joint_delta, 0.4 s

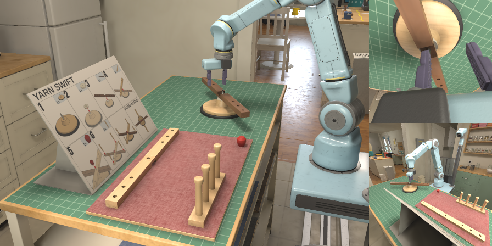R joints 21 14 10 108 -21 66 -150, 483 -92 135, 1 0 -100, 85 53 1, 47. Torso joints 454. Base. Camera 152 1213 551, 32 -86 -40, -94 -34 -2

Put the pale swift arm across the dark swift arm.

R383513528489487504714500 B500500500
